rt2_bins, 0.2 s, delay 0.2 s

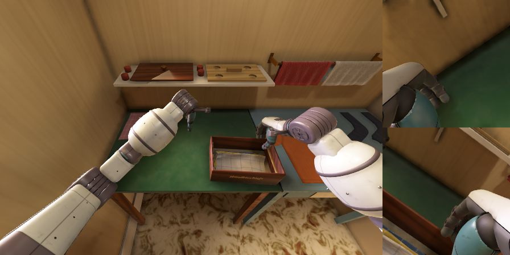R 608 -325 165, 3 0 -100, 100 0 3, 36, tips 21 30 153, 30 87 155, 6 87 154. L 788 7 106, 0 1 -100, -100 0 0, 70, tips 21 -13 153, 30 -103 155, 6 -103 154. Base. Head 0 46. Camera 187 0 682, 70 0 -72, 0 -100 0

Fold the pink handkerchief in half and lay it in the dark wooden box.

0 128 128 128 128 128 128 177 128 128 128 128 128 128 128 128 128 130 132 125 128 128 128 105 128 128 128 128 128 128 128 128 128 128 128 128 128 128
